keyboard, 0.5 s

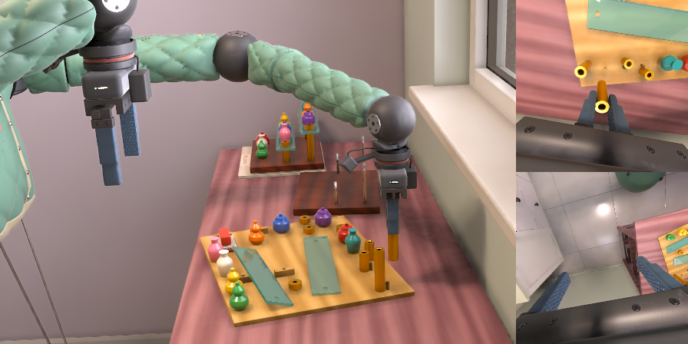R -194 283 944, 0 100 0, 4 0 100, 110. L 217 577 1372, 0 100 0, 10 0 100, 19. Base. Camera 1463, -2 31 95, 100 7 0

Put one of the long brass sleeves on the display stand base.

R> s1 L> r4 w12 x5
